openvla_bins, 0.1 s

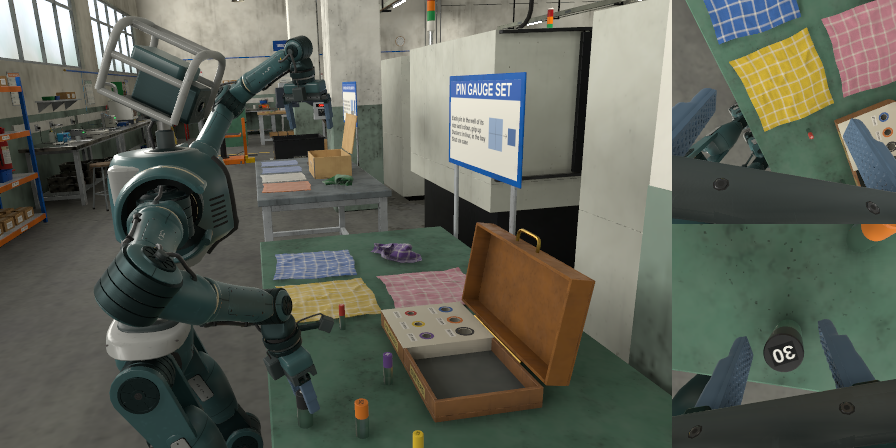R -59 330 1004, 27 89 37, 48 21 -85, 57. L -72 -285 1503, 14 89 43, 90 7 -44, 110. Base. Camera 634, -5 -96 -26

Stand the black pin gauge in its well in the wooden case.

128 128 129 128 128 128 133 128 128 128 128 128 128 255 128 128 128
